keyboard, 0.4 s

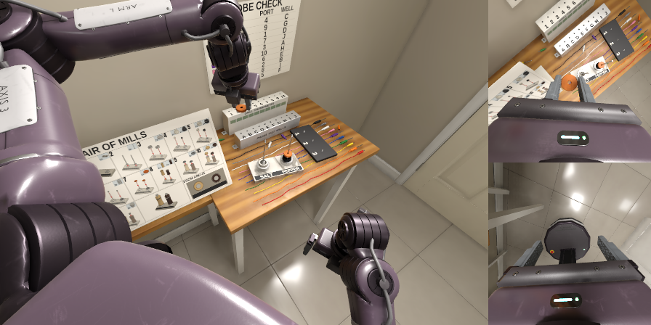R 219 588 155, 0 100 0, 84 0 -55, 110. L -9 351 526, 12 89 44, 97 0 -26, 33. Base. Head 33 49. Camera 678, 0 76 65, 100 0 0

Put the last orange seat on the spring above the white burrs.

L> x7 B 4 -11 -2.0
